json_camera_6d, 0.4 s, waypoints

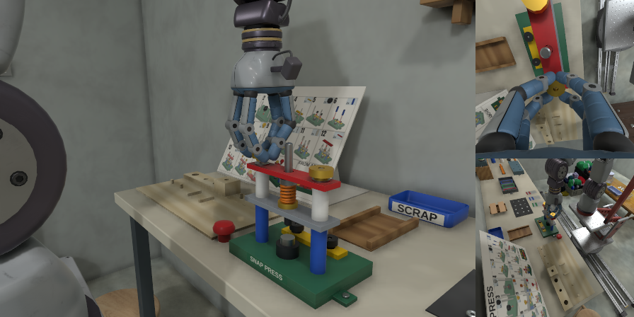R 40 -14 536, 3 97 23, -89 13 -43, 0, tips 19 -5 146, 18 8 147, -18 14 146, -18 -10 146. Camera 1104, -2 -97 -22
{"arm": {"position": [0.040, -0.014, 0.536], "rotation": [0.446, 0.193, -0.874, -0.894, 0.125, -0.429], "gripper": 0.000, "thumb": [0.019, -0.005, 0.146], "index": [0.018, 0.008, 0.147], "middle": [-0.018, 0.014, 0.146], "ring": [-0.018, -0.010, 0.146]}}

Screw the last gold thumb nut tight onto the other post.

{"arm": {"position": [0.040, -0.012, 0.536], "rotation": [0.230, 0.216, -0.949, -0.973, 0.078, -0.217], "gripper": 0.000, "thumb": [0.018, 0.005, 0.141], "index": [0.018, -0.009, 0.139], "middle": [-0.018, -0.001, 0.139], "ring": [-0.018, 0.007, 0.139]}}
